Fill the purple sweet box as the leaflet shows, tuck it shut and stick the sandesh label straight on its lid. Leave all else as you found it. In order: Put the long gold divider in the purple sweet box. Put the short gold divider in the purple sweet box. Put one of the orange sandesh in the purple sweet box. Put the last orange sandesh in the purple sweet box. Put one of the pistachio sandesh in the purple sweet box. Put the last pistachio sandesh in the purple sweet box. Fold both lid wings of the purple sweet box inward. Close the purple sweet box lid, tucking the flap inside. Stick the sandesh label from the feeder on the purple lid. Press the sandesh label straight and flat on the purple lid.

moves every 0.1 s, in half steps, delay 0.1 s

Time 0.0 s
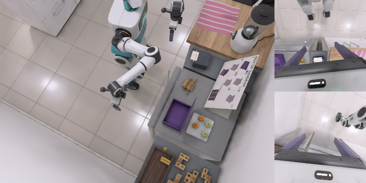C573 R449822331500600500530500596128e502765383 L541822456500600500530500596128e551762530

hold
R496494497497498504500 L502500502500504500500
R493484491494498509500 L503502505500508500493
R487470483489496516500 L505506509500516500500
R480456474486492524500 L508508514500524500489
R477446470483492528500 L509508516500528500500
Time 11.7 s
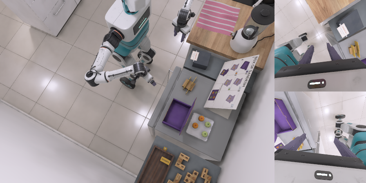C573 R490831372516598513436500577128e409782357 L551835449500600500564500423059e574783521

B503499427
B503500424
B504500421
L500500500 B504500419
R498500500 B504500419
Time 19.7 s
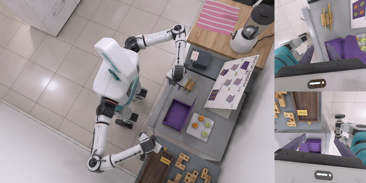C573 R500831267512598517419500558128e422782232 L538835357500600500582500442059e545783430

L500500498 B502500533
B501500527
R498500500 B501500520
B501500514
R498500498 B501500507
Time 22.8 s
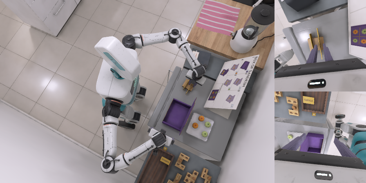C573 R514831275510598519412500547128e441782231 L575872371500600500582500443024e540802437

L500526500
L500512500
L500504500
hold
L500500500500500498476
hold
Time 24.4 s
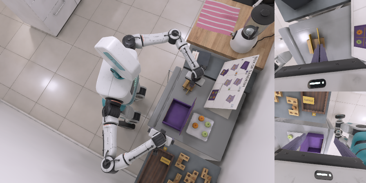C573 R514831275510598519412500547128e441782231 L575876371500600500582500443002e539805437

L500466500
L498446500e502468500
L495436495
L487438483500498500500
L475444467500496500500
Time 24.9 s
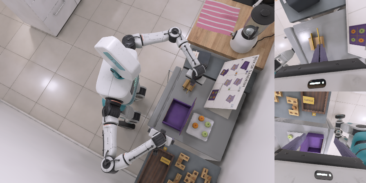C573 R514831275510598519412500547128e441782231 L575866370501600500582499443002e540799437

L465442455500496500500
L457440444500496502500
L454442437500494502500
L453448431e500468441
L449460428500496500500e496470438
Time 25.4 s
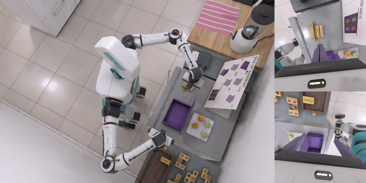C573 R514831275510598519412500547128e441782231 L565849357500600499585499447002e540792428

L446474424500496500500e493478432
L447498422
L447518422500498500500
L450536424498496500500
L456544425498496500500
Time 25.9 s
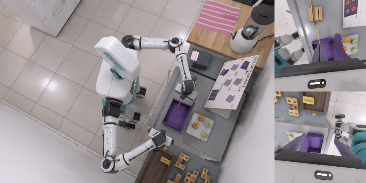C573 R514831275510598519412500547128e441782231 L551845336500600500586500449002e539788409

L464546429498496500500
L471546434498494500500
L480536450
L489524468500498500500e487506471
L496510485
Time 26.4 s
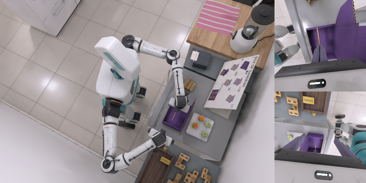C573 R514831275510598519412500547128e441782231 L541857318500600500588500453002e534794393

L499502496
hold
L500500500
L500502500
L501514496
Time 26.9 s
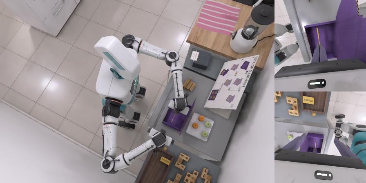C573 R514831275510598519412500547128e441782231 L541858316500600500589500454002e533794391

L503530492500498500500
L510548492
L514560492
L512560492
L509550495
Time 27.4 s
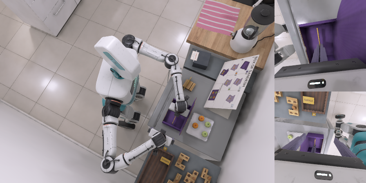C573 R514831275510598519412500547128e441782231 L543870314500600500589500455002e532800388

L505534497
L502522498500500500516
L500512500
hold
hold
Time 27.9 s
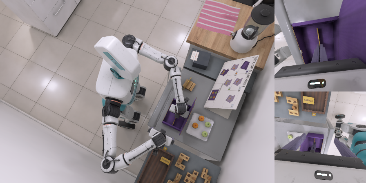C573 R514831275510598519412500547128e441782231 L544877313500600500589500454007e531805387

hold
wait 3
L500482500
L500462500e503474505
L500446502
L499442506
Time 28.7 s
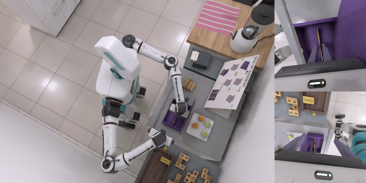C573 R514831275510598519412500547128e441782231 L544873313500600500589500454018e531802387

L497456518
L496476536500502500503
L502488559498502502500
L511492579498502502504e532494587
L523496591498504502500e528496594
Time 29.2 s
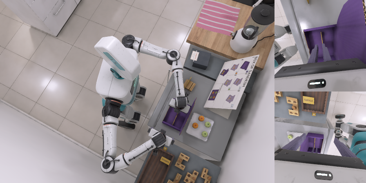C573 R514831275510598519412500547128e441782231 L544863321500600499589499454018e536797397

L535498593497504504506e522502597
L543500593499504504500e515506592
Re500496502 L547500593499504504500e507502588
L547502591497506504500e501500587
L547500591497506504500e498506585
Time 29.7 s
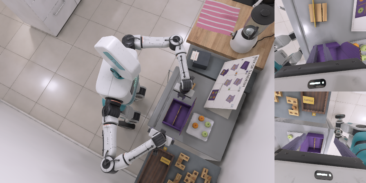C573 R514831275510598519412500547128e441781231 L553862347498600496587500450024e541797423

L544498589497508504500e492506580
L537500581495508503500e489504573
L528502560495506503500
L518502538498506502500
L509500518
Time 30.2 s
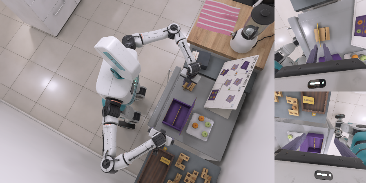C573 R514831275510598519412500547128e441781231 L563862369495599491583500445024e538799444

hold
L500500500500500500500
L500500500
L500502500
L500516500
L500532500500500502500
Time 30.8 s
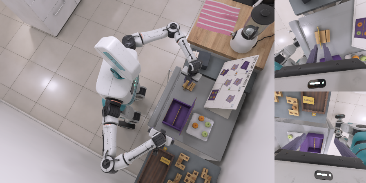C573 R514831275510598519412500547128e441781231 L565863371495599491582499443024e538799446

L500546500
L502550500
L500544500
L500534498
L500518500
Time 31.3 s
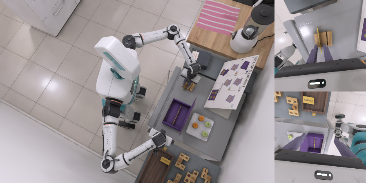C573 R514831275510598519412500547128e441781231 L565875371493599491582500443024e537804446

L500504500
L500500500
L500500500500500500476
hold
hold
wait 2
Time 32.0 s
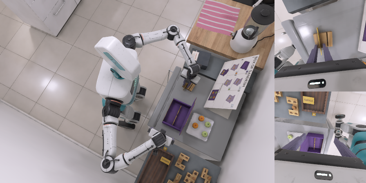C573 R514831275510598519412500547128e441781231 L565876371494599491582500443012e537806445

hold
hold
hold
L500484500
L500464500
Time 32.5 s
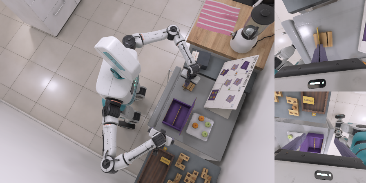C573 R514831275510598519412500547128e441781231 L565876371493599491582500443002e537806445

L498446498500498500500e502472500
L499438496500494500500e502468498
L496446489500486500500e503470494
L491458484502478500500
L488462478502472500500
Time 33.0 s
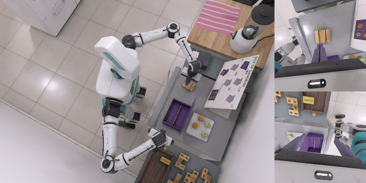C573 R514831275510598519412500547128e441781231 L564862370495599490587500450002e538799445

L489460472500466500500
L487462469500464502500
L485460467500464502500
L484460465500464500500
L484460463500464500500
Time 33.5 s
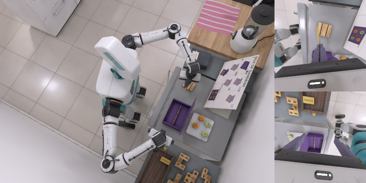C573 R514831275510598519412500547128e441781231 L560851361497599490598501481002e539794440

L485462459500464500500
L483462455500464500500
L482466450500464500500
L483470446500464500500e498470453
L481476444500464500500
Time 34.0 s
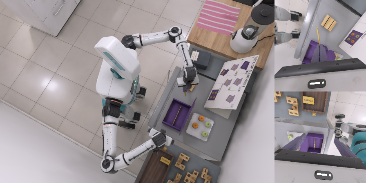C573 R514831275510598519412500547128e441781231 L556841349501599490599500515002e540787430

L482482442498464500500
L481494444498464500500
L481506446500462500500
L483518448500462500500
L486526449500464500500
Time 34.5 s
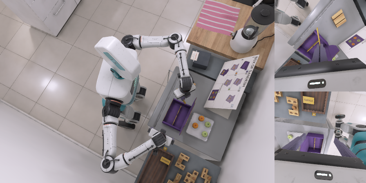C573 R514831275510598518412500547128e441781231 L551839333505599491587500549002e539783415

L488534451498464500500
L490540452498464500500
L492544454500464500500e488512451
L494548454500464500500e486516451
L496548455498466500500e486520453
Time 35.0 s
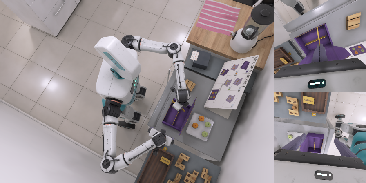C573 R514831275510598518412500547128e441781231 L548849320507600494565500576002e536786401

L499546459498470500500
L499534469498476500500
L499522480498484498500
L502510490
L501504496500498500500
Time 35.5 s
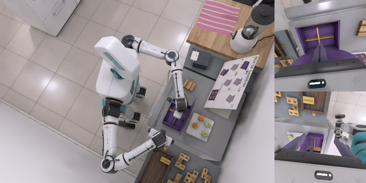C573 R514831275510598519412500547128e441781231 L548859311509599495546501589002e532791390

hold
hold
L502518500500500500506
L505534497
L503542496
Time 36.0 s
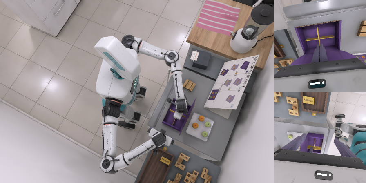C573 R514831275510598519412500547128e441781231 L548862311509599495545501589002e532792389

L500540498500498500500
L500532498
L502524498
L500522500
L500522502
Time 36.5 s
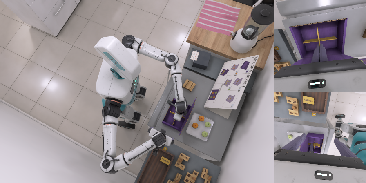C573 R514831275510598519412500547128e441781231 L549871311509599495544501590002e532797388

L500522502
L500520500
L500520498e498506498
L500518500e499500496
Re502506498 L500510500e500502498
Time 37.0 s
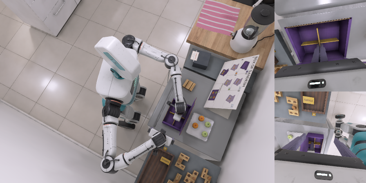C573 R514831275510598519412500547128e441781231 L548877311509599495545501590002e532800388

L500504500
hold
hold
R517506495500496500489 L500502500502500500516
R537514488502492498465 L500498500
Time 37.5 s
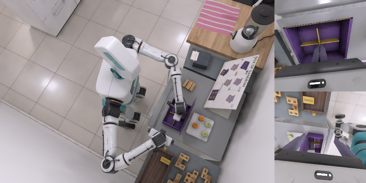C573 R514831275510598519412500547128e441782231 L549877311509599495545501590002e532800388

R559522478504488499500 L500482500
R576526469504484499460 L500462500500500500518
R587528464504482499460 L502444502498502500500
R591532465505482497460e572494519 L501436506498506500511
R592540475503484496472e575494525 L503448517498512500500
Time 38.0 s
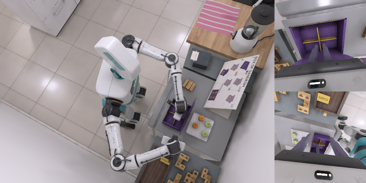C573 R533838268507597524406498534088e454781233 L549868311510599494546501589029e532797389

R591548487503486496500 L505466529498520500518
R589556503503488496500 L507474540496528499500
R584560519503490496500 L510474546496534499519e523486569
R577560536503490496500 L510472550494536499500e521484569
R572556551501492496500 L512472551494536499519e517488568
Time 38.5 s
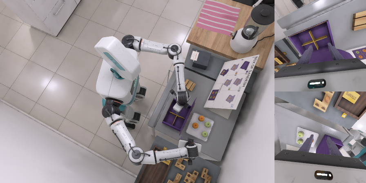C573 R557852268505596529402498521061e477783242 L550858321509599488566503575068e537792402

R570550565501492496500 L514472549496538499500e511492563
R564542574500492498500 L514470549496538499522
R555534579500494498500 L514470549494536499500
R548524577503496496500e548514553 L516468549494536499520
R534514563 L516468549494536499500
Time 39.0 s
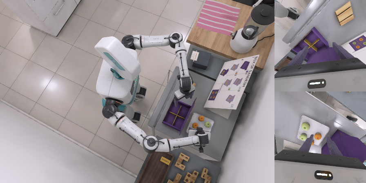C573 R574864287503595530401499514061e496791258 L554850335505598480588505547120e540790421

R521506540500498498500 L517468552496536499500
R511504520 L519468554496538499500
L521466554494538497500
L520470550494536497500
L517476544494536499500
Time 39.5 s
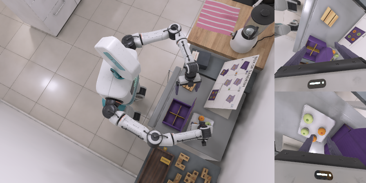C573 R578866295504595531401500513061e501793265 L559841349499596474599505512128e539790437

L514482535494536499500
L509488528496536499500
L504492521496538497500e498502510
L501494516494538497500e499502508
R500500500 L500494512494534497500e499504504
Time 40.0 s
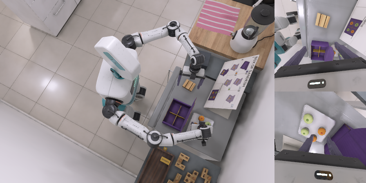C573 R578866295504595531401500513061e501792265 L562837358490595471597503476128e538791443

L500496510494532499500e500504502
L501496508496526499500
L501498506498516500500
hold
L500500500500502500500
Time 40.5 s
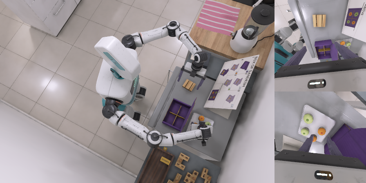C573 R578866295504595531401500513061e501792265 L562836360484594470589501454128e538792444

hold
hold
R496516499
R494532499500502500500
R496546497
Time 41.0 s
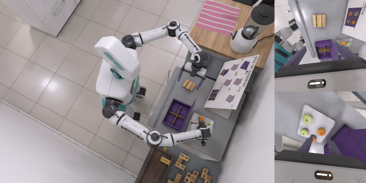C573 R577868295504595531401500513061e501793264 L562836360484594470589501454128e538792444

R498550498
R498546500
R500534500498500500500
R500518500
R500506500
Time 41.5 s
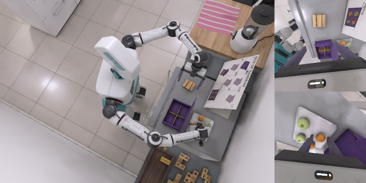C573 R577879295504595530401500513061e501799264 L562836360484594470589501454128e538792444

hold
R500500500500500500479
hold
hold
hold
hold
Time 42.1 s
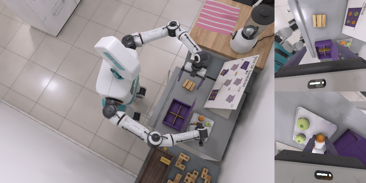C573 R577880295504595530401500514042e501800264 L562836360484594470589501454128e538792444

hold
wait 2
R500482500
R500460500e498472498 Le500500500
R502432502500506500500
R503412505500514500500
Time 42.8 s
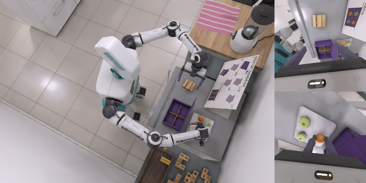C573 R577874295504595530401500514041e501797264 L562836360484594470589501454128e538792444

R505400509500524500500
R504398511500532500500e485440491
R504398515500534500500e486436498
R501400516502536500500e484440499
R497402518502536502500
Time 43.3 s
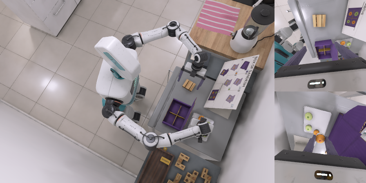C573 R578846298513595528408501540041e497782261 L562836360484594470589501454128e538792444

R495402519500536502500
R492406523500536500500
R485410526500536500500e478444508
R477416527500536500500e474442510
R470424531502536500500e472446509
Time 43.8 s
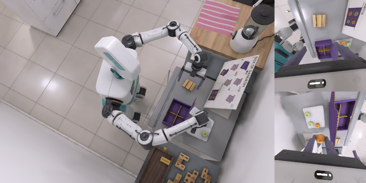C573 R575820304522595522428501569041e491766262 L562836360484594470589501454128e538792444

R459440538502536500500
R452456540500536500500 L500500500
R448478540500536502500
R447500538502536502500
R452524532502536500500e473472503
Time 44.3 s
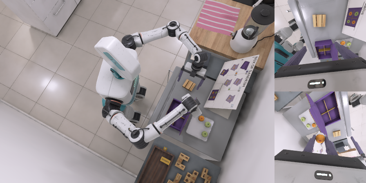C573 R563808314528595513456501590041e482753264 L562836360484594470589501454128e538792444

R457540525500536500500e480474509
R464554522500536502500e490482510
R468564519502538502500e500486514
R473572518502538500500e505488519
R473576516500536500500e510490524
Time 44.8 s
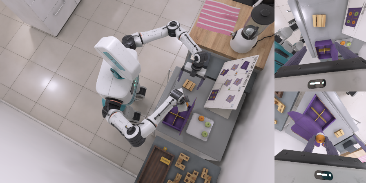C573 R552822321531595503490500600041e478747266 L562836360484594470589501454128e538792444

R475578514500536500500e517492531
R478580512502536500500e522494536
R478584510502536500500
R478584510500536500500e538512537
R478582510500536500500e546526530
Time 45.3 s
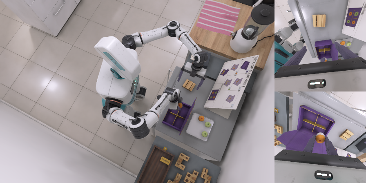C573 R545845324530595492525500597041e483745276 L562836360484594470589501454128e538792444

R480576509500532500500e545536522
R487556506500524500500e537536510
R491536505502516500500
R495518503502508500500
hold
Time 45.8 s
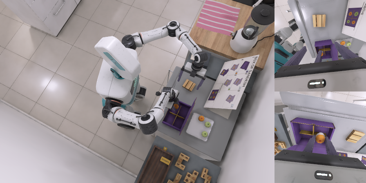C573 R541861326527595486547500589041e494753281 L562836360484594470589501454128e538792444

hold
hold
R500512500
R500528500
R500548500e523538496
R502560500500500498500e530552491
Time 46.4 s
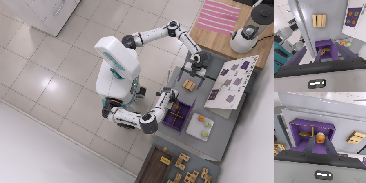C573 R541863326527595486547500588041e495755282 L562836360484594470589501454128e538792444

R502558500e528554491
R500550500e522548490
R500536500e515536494
R500524500500500500510
R500512500
